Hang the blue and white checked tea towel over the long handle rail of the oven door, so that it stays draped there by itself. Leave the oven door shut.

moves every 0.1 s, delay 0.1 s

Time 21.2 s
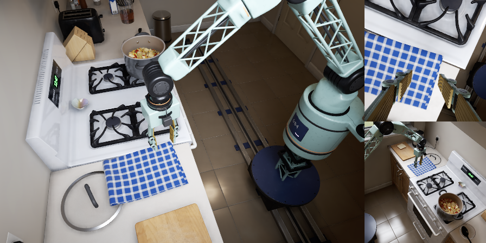C549 R482711398500600501589499545070e576560430

R498529478498510501500
R499525490
R500515498499501501500
hold
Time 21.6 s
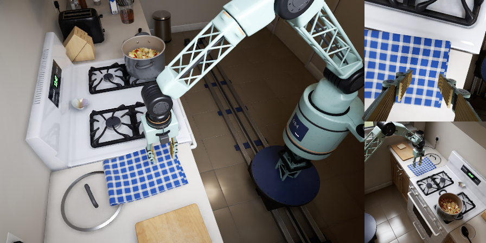C549 R482722390500600501594499534070e571568423

hold
R500499501
hold
hold
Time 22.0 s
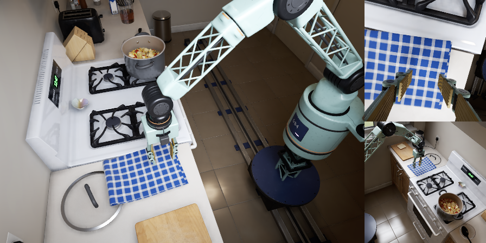C549 R481723390500600500594500534070e571568423

R500508499
R500517497
R501524496
R501523497
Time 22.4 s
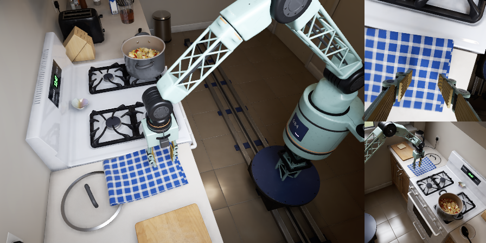C549 R482728390500600500594499534070e569570423

R500520498
R500516499
R500508499
R500505500499500500490
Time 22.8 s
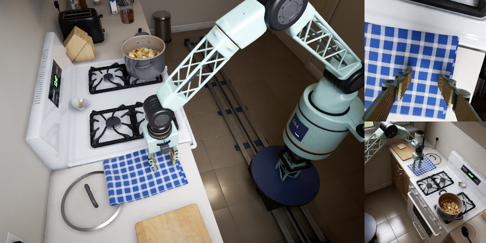C549 R482734389500600501594500534070e567575421

R500505500499500500490
R500505501500500501490
R500505501500500501490
R499505501500500500490
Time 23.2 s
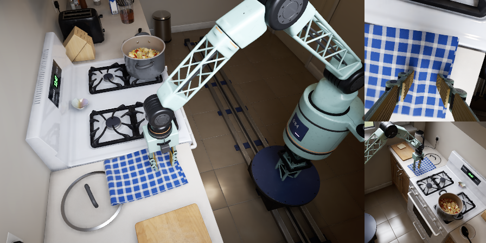C549 R482734389500600500594500534058e566575421

R499505502500500500490
R499505502500500501490
R500505502500500501490
R500505502500500500490
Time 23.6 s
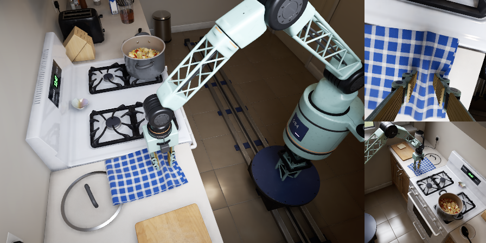C549 R482734389500600500594500534041e566575421

R499505502500500500490
R499505502500500501490
R500505501500500501490
R500504501500500500490
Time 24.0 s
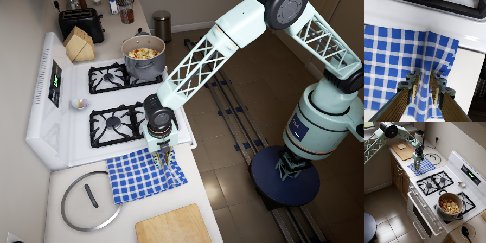C549 R481734390500600500594500534024e566575421

R500504501500500500490
R500504501500500500491
R500504500500500500492
R500504500500500500493
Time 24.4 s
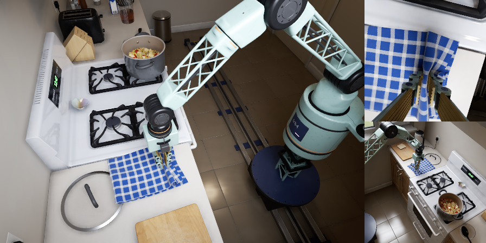C549 R481735390500600500594500534013e566575422

R500503500500500500493
hold
R500502501
R502492501
R505480502
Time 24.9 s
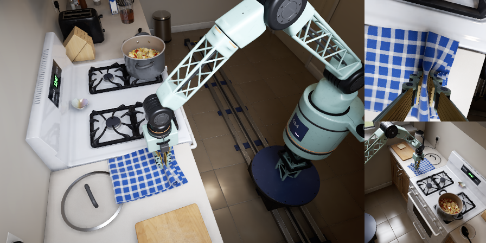C549 R481735390500600500594500533013e566575422

R509463504
R513453507
R517449511
R521450516500501499500
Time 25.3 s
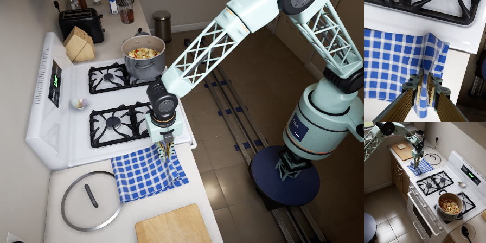C549 R485719392499600500594501534012e573565424

R525453520
R530456524501501498500
R533462528501502498500
R535466531
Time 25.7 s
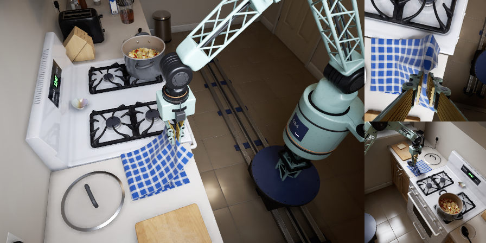C549 R497700401498600499595502532012e588549432

R536468533501502497500
R537469533501502497500
R537471534501502497500
R537471535501502498500
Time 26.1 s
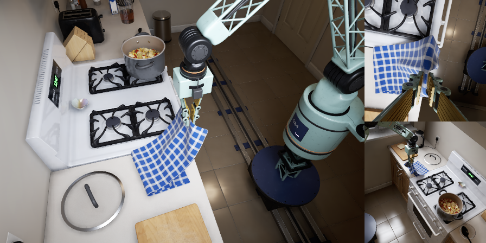C549 R512687414498600499596502529012e604536441

R535474538501502498500
R533479541502502498500
R527490547502502497500
R521500552
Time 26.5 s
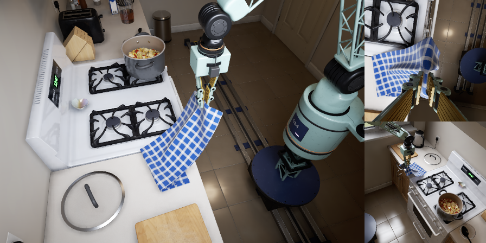C549 R526677430498600499596502526012e621525451

R511512554501501498500
R503521553
R496529550
R493533548
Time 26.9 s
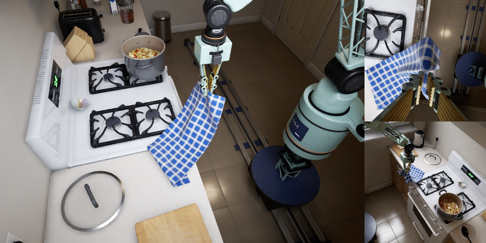C549 R530682452500600498597501525012e623524460

R491534547
R490534547
R490534548
R490534547
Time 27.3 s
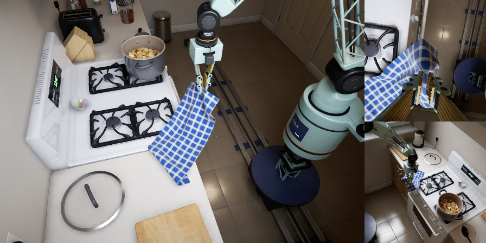C549 R526696471501600498597500525012e612529469

R488533546
R483531543
R471525534
R460517522
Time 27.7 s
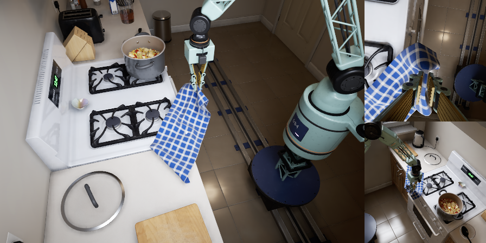C549 R520709490501600498597500525012e600536479

R454509510
R452504504
R453502500
R455501499501500502500
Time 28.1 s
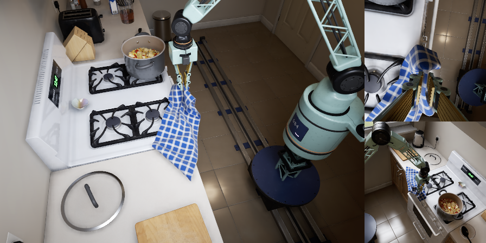C549 R502712494502600499597498525012e587546482

R462501499
R472501499
R485500500
R495500500
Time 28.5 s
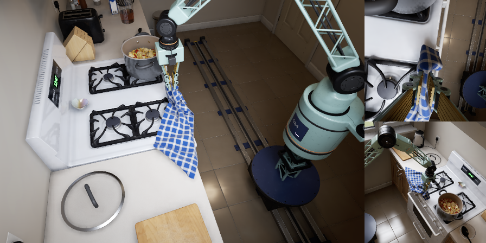C549 R488712493502600500597498525012e578553481

hold
hold
hold
hold
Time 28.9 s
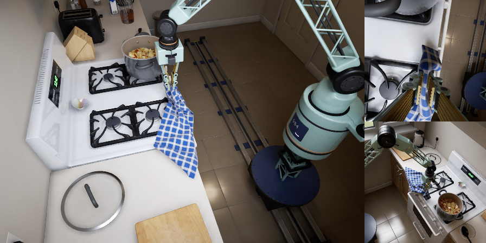C549 R487712494500600500597500525012e578553481

hold
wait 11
R504491497
R510480495
R516467492
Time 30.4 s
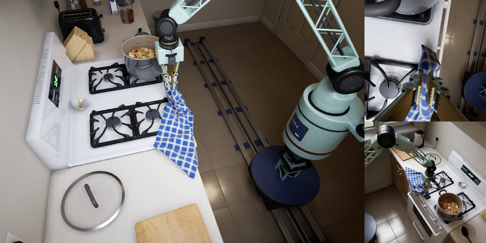C549 R488710493500600500597500525012e579553481

R520459490
R523454489
R524452489
R523451489
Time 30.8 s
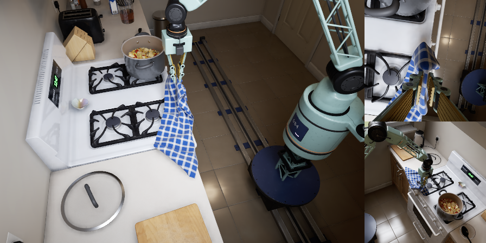C549 R497693489498600501597502525012e592542478

R523451490
R523450492
R522450495
R521449498
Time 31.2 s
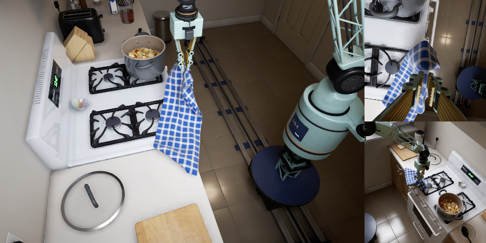C549 R507673485498600501597501525012e608531475

R519448501
R518448505
R518448507
R517448509
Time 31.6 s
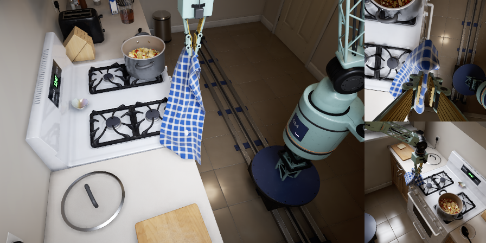C549 R515651486499600500597501525012e623524474

R516448511
R515451515
R514454519
R511462524
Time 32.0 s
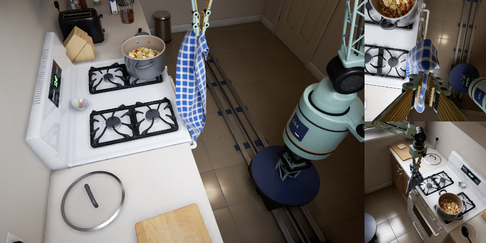C549 R521630491499600500597501525012e635519474

R508469529
R505479527
R503486521
R501494512
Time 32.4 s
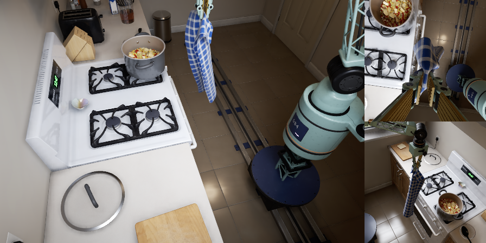C549 R525618501499600499597501525012e640518477

hold
hold
hold
hold
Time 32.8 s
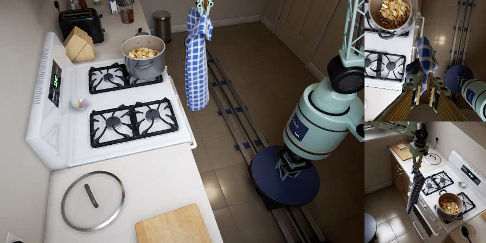C549 R525617503500600500597500525012e639518478

hold
hold
hold
hold
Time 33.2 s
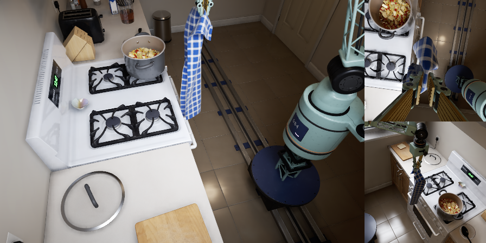C549 R525617503500600500597500525012e639518478

hold
hold
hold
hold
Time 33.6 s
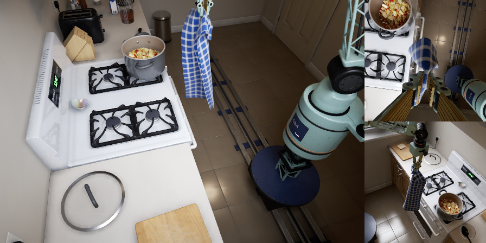C549 R525617503500600500597500525012e639518478

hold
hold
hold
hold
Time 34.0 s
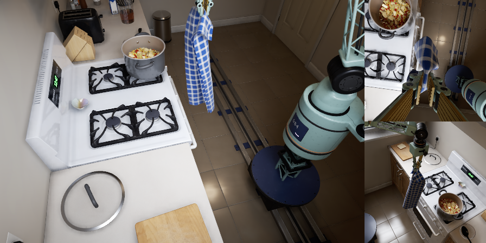C549 R525617503500600500597500525012e639518478

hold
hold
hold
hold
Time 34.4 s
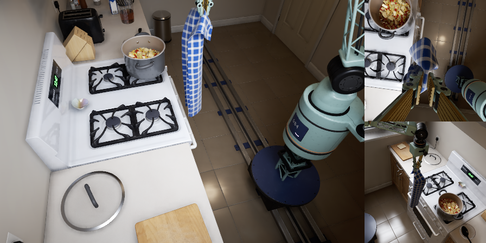C549 R525617503500600500597500525012e639518478

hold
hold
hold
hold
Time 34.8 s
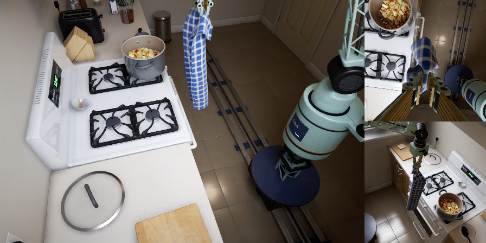C549 R525617503500600500597500525012e639518478

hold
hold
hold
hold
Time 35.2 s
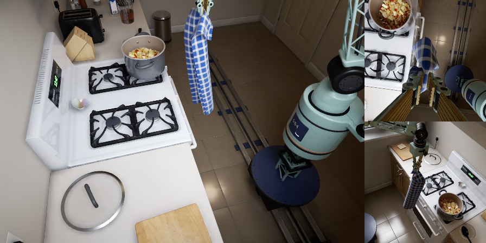C549 R525617503500600500597500525012e639518478

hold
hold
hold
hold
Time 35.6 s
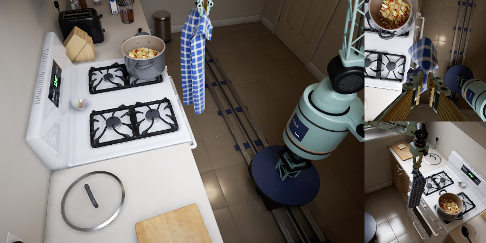C549 R525617503500600500597500525012e639518478

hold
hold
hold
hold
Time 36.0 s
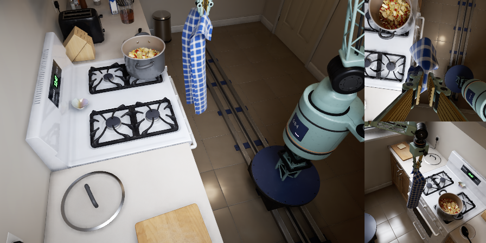C549 R525617503500600500597500525012e639518478

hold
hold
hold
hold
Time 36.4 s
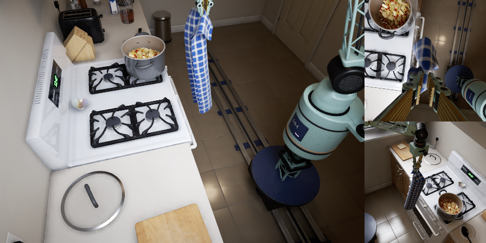C549 R525617503500600500597500525012e639518478

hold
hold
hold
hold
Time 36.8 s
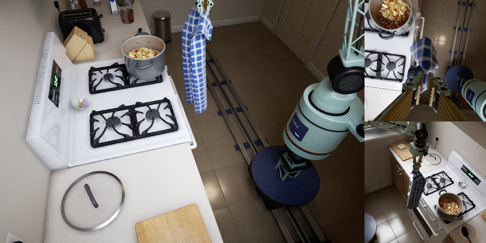C549 R525617503500600500597500525012e639518478

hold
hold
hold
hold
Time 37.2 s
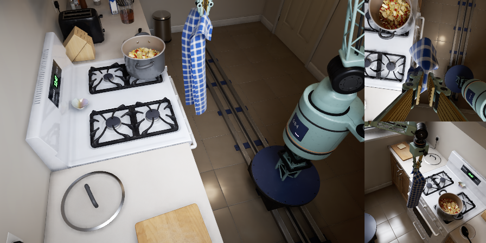C549 R525617503500600500597500525012e639518478

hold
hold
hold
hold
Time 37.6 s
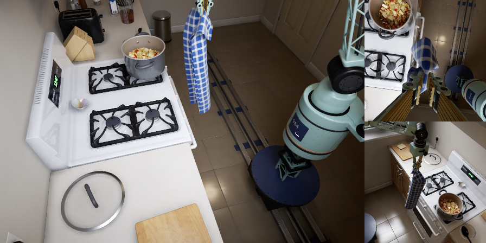C549 R525617503500600500597500525012e639518478

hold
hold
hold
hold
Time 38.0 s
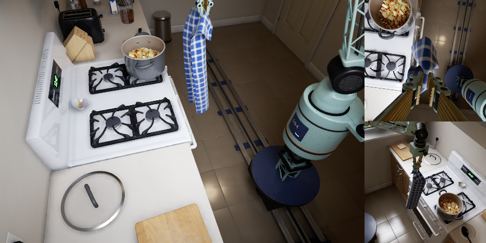C549 R525617503500600500597500525012e639518478

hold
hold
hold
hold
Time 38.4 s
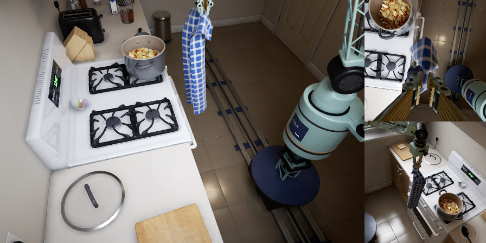C549 R525617503500600500597500525012e639518478

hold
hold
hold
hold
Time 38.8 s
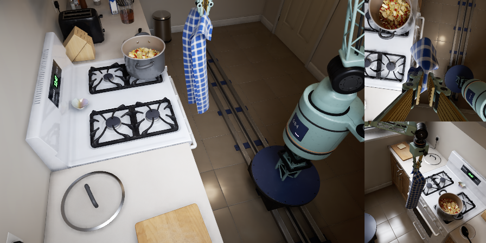C549 R525617503500600500597500525012e639518478

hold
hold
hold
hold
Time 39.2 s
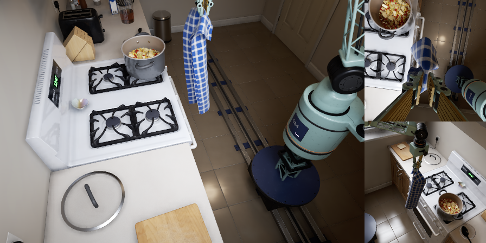C549 R525617503500600500597500525012e639518478

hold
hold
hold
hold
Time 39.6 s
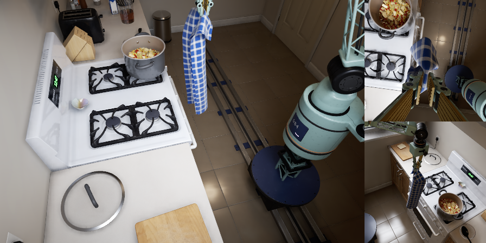C549 R525617503500600500597500525012e639518478

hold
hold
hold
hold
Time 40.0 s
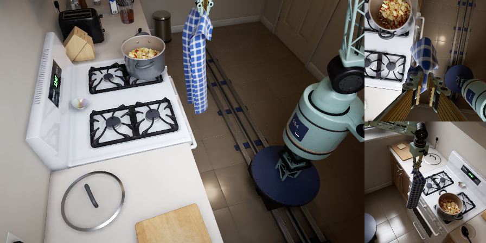C549 R525617503500600500597500525012e639518478

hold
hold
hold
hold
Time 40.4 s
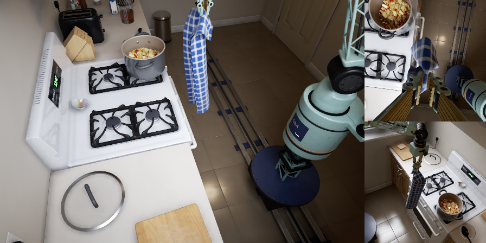C549 R525617503500600500597500525012e639518478

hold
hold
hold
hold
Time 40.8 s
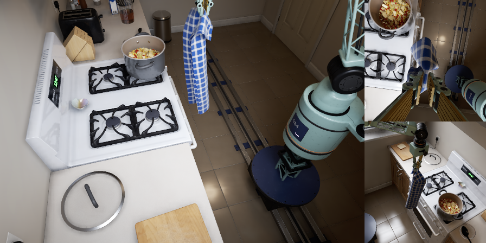C549 R525617503500600500597500525012e639518478

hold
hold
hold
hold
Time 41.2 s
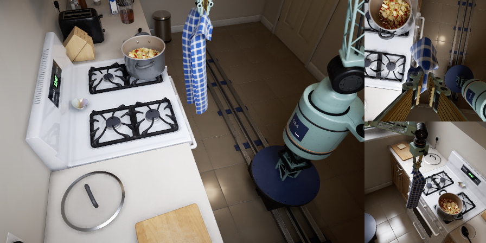C549 R525617503500600500597500525012e639518478

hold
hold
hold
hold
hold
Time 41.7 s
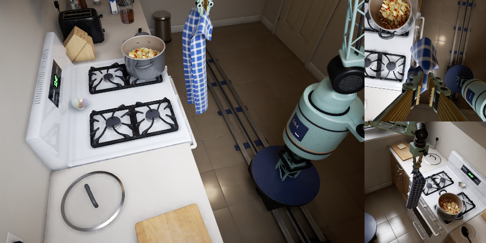C549 R525617503500600500597500525012e639518478

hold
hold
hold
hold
